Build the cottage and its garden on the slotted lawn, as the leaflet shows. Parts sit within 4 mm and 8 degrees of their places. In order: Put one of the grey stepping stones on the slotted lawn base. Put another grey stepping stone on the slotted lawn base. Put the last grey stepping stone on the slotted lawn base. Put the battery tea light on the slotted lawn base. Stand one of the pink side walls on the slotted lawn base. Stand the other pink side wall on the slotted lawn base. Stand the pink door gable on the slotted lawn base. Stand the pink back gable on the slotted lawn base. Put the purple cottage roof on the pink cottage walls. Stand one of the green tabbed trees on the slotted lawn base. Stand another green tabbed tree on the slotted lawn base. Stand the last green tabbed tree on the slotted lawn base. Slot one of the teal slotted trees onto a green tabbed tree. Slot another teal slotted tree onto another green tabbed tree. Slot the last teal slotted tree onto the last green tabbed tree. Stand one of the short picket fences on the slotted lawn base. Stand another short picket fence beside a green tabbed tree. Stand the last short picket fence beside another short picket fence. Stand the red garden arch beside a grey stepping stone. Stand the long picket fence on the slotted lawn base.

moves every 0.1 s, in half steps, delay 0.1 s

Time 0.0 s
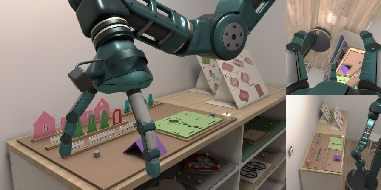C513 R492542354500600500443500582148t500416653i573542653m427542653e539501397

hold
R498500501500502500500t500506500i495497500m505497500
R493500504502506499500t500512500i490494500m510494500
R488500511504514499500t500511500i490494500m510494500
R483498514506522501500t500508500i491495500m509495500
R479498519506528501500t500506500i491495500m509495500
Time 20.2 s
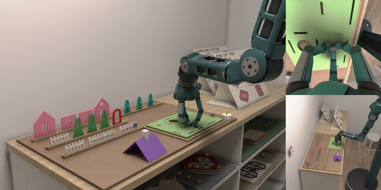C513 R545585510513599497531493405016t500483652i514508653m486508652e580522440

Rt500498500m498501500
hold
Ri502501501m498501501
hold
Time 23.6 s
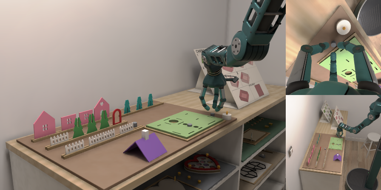C513 R577582548500600500454500411027t500478652i519511653m481511652e582511469

R502530499t500504500i496497500m504498500
R500520500m504498500
Rt500504501i495497500m504497500
Rt500504501i495497500m504497500
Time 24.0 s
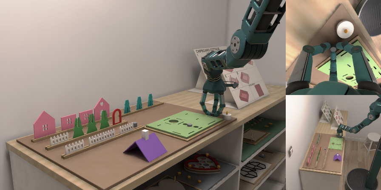C513 R577587548500600500454500411020t500481652i516509653m484509653e581510470

Rt500505500i495497500m504497500
Rt500502499i498499499m502499499
Rt500509495i488493493m511493493
Rt500516491i479488486m521488486
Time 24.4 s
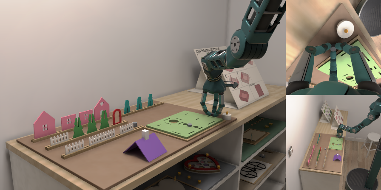C513 R577587548500600500454500411015t500484653i513508653m486508653e581510470

Rt500521488i474485480m526485481
R500490500
R498476497500498500500i475486482
R490468485498492501500
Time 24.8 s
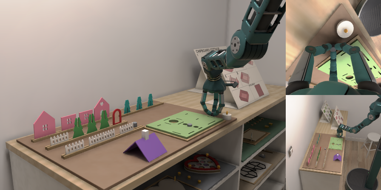C513 R577586548500600500454500411011t500486652i511507652m487507652e581510470

R482466469498486504500
R472470451498480504500
R463476438496474505500
R457482430494470506500
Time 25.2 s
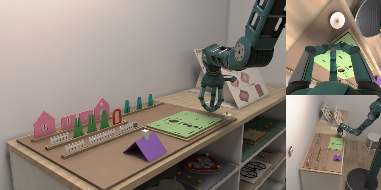C513 R572579540498600499465498406011t500486652i511507652m487507652e582515462

R455488426496468508500
R453496423496466508500
R454500425494466506500
R456502428494468506500
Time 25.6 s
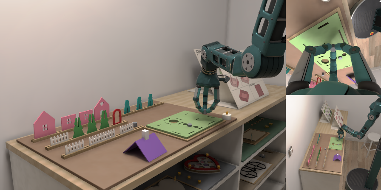C513 R563577526494600496486495401011t500486652i511507652m487507652e583520448

R459506436496470508500
R466510446496476505500
R474512457496482505500
R482516473498488504500
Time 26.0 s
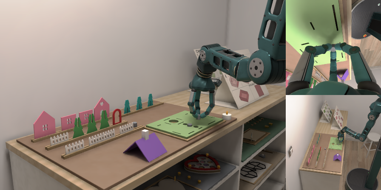C513 R554578511492599491509492401011t500486652i511507652m487508652e585523438

R491516487499494503500
R497516495498498501500
R499512498
R500506500t500513492i482489486m518490487
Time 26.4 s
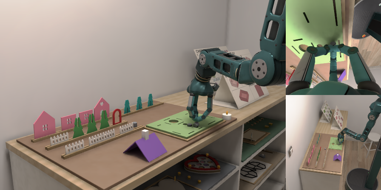C513 R552582508491599490514491401000t500493649i505503648m494503648e586523436

hold
R500502500t500497504i502501504m497502504
hold
Rt500499503i501500503m499501503
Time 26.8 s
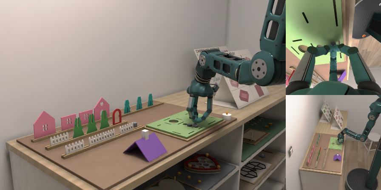C513 R552582508491599490514491401001t500491651i507504651m492504650e586523436

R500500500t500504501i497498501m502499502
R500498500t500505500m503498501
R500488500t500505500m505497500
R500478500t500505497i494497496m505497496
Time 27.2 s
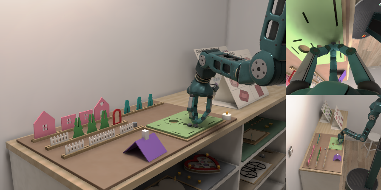C513 R552582508491599490514491401000t500492654i507504654m492505654e586523436

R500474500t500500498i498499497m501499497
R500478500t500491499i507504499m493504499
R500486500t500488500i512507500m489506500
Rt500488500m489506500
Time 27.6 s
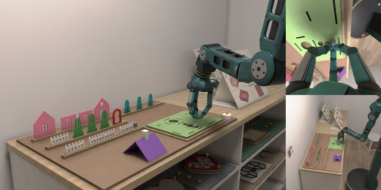C513 R552577508491599490514491401007t500487653i510506652m490506652e586523436

Ri507504500m493504500
hold
hold
hold
hold
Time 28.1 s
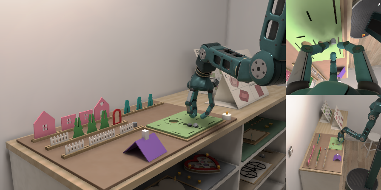C513 R552577508491599490514491401027t500478653i519511652m481511652e585523436

R500504500
R502508499
R504510499
R504510499
R503512501
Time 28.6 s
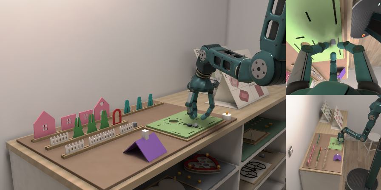C513 R552578508491599490514491401027t500478653i519511652m481511652e586523436

R503512501
R503512501
R502512499
R503510501
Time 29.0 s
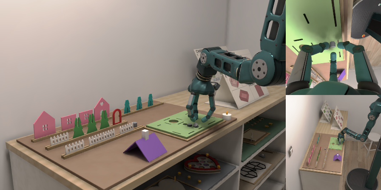C513 R552580508491599490514491401027t500478653i519511652m481511652e586523436

R504510502
R505508504
R506506506
R506506508
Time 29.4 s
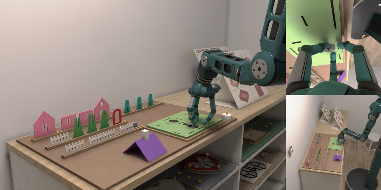C513 R553583508491599490514491401027t500478653i519511652m481511652e586523436

R504506507
R503504505
R505500504
R505500504
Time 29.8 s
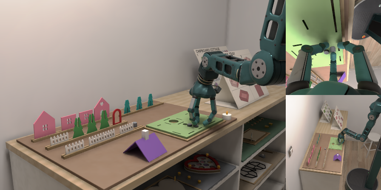C513 R554584510490599490514491401028t500478653i519511652m480511652e586523437

R505500504
R504502507m502499500
R504502507
R504502507m505497499
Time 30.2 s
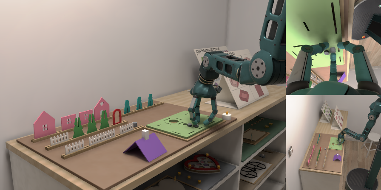C513 R555584511490599490514491401030t500478653i519511652m477513653e586523437

R506504506
R507506507m507496498
R506506508m509495497
Rm510494497
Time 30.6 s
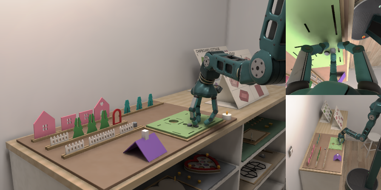C513 R556584511490599489514491401032t500478653i519511652m475514654e586523438

Rm512493496
Rm513493495
Rm514492495
Rm515491494
R504504507m516491494
R504496507m516491494
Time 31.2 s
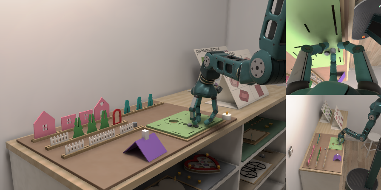C513 R556584511490599489514490401032t500478653i519511652m475514654e586523438

R504482507m517490493
R506476506m517490493
R502476503m507496497
R500480500m494504503
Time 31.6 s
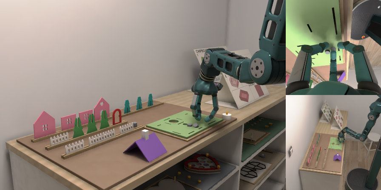C513 R557581512490599490514491401020t500478653i519511652m490506648e586523438

Rm490506504
Rm491505504
hold
hold
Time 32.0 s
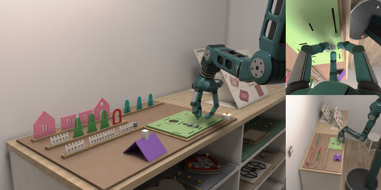C513 R557578512491599490514491401026t500478653i519511652m483510652e586523438

Rt500495502i505503502m495503502
Rt500478505i520511505m481511505
Rt500458504i538522504m462522504
Rt500451499i543525499m455526498
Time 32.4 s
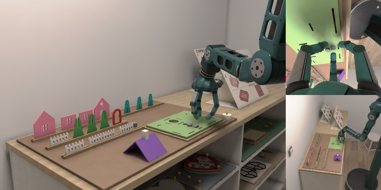C513 R557578512491599490514491401043t500470655i525515655m475515655e586523438

Rt500462495i535520495m465520495
Rt500479495
Rt500491497
hold
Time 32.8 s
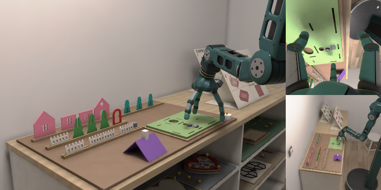C513 R557578512491599490514491401146t500418654i570540654m430541654e586523438

Rm499501499
Rt500503500i499500499m501500499
R498500497502498499500t500514500i494497499m506497499
R495500496i490494500m510494500
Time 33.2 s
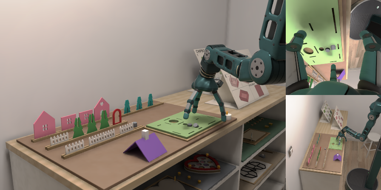C513 R557578512491599490514491401148t500416652i572542653m428542653e586523438

R491500494505496497500t500510500i490494500m510494500
R489502491507494496500t500506500i491495500m509495500
R486504486507492493500t500504500i496498500m504498500
R483504482509490492500t500498500i498499500m502499500
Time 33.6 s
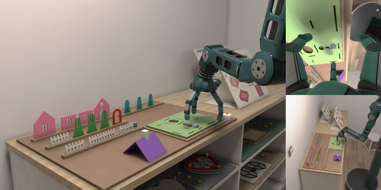C513 R555578511493599493516494402122t500431653i560535653m440535653e586523436

R483504485510490493500t500502501i488493501m512493501
R487504487508492494500t500499500i499499500m501499500
R492506491505496497500t500504500i496498500m504498500
R494506494503498498500t500501499i505503499m495503499
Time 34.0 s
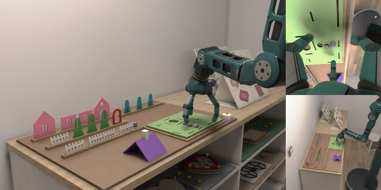C513 R552579508499600499523499403109t500433653i553530653m447530653e586524433

hold
hold
Rt500503500i498499500m501499500
Rt500509500i493496500m507496500
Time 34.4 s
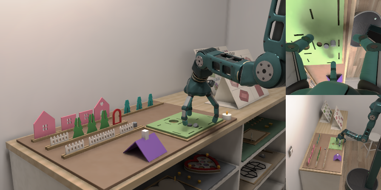C513 R551580507500600500524500403115t500434652i557533652m443533652e587524432

Rt500514500i489494500m511494500
Rt500510500i489494500m511494500
Ri495497500m509495500
Rt500502500i495497500m504497500
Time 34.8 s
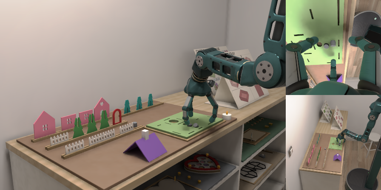C513 R551580507500600500524500403090t500447652i546527652m454527652e587524432

Rt500504500m503498500
Rt500501500i491495500m507496500
Rt500501500i499499500m501499500
Rt500502500
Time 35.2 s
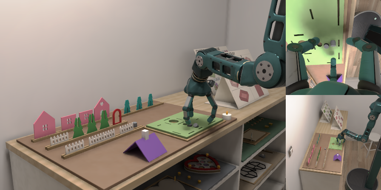C513 R551580507500600500524500403079t500449652i540523652m460523652e587524432

Rt500502500i499499500m501499500
Rt500507499i493496492m507496492
Rt500511492i490494488m510494487
Rt500512489i490494486m510494486
Rt500512486i490494491m510494491
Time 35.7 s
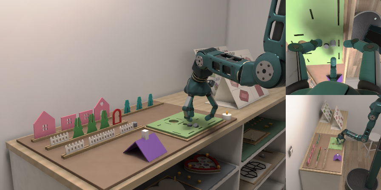C513 R551580507500600500524500403063t500457650i533519645m467519645e586524432

Rt500511491i491495496m509495496
Ri497498499m503498499
Rt500504499i497498500m503498500
Rt500503500i498499500
